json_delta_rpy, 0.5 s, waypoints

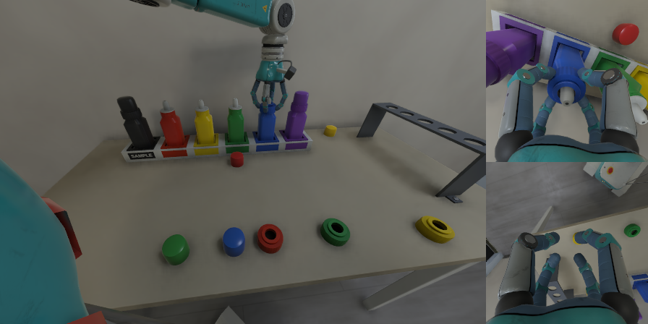R 454 -258 244, 2 0 -100, 27 96 1, 33, tips 0 -23 123, 23 0 123, 0 23 123, -23 0 123. L 606 310 156, 1 -1 -100, -95 -30 0, 44, tips 0 28 123, 29 0 123, 0 -30 123, -29 0 123. Base. Head 38 38. Camera 144 53 335, 62 48 -62, 61 -79 0

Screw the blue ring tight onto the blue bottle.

{"right": {"position": {"x": -8.5, "y": -17.0, "z": 0.9}, "index": {"index_x": -0.1, "index_y": 0.0, "index_z": 0.0}, "middle": {"middle_x": 0.0, "middle_y": -0.1, "middle_z": 0.0}, "ring": {"ring_x": -0.5, "ring_y": 0.0, "ring_z": -0.8}}, "left": {"position": {"x": -0.2, "y": 0.3, "z": 6.4}, "rotation": {"roll": -0.1, "pitch": -0.1, "yaw": 0.0}, "grip": 0.36, "thumb": {"thumb_x": 0.0, "thumb_y": 2.3, "thumb_z": -0.1}, "index": {"index_x": 1.2, "index_y": 0.0, "index_z": 0.1}, "middle": {"middle_x": 0.0, "middle_y": -1.1, "middle_z": 0.1}, "ring": {"ring_x": -1.2, "ring_y": 0.0, "ring_z": 0.1}}, "base": {"forward": 0.1, "left": 0.0, "turn_left": 0.0}}
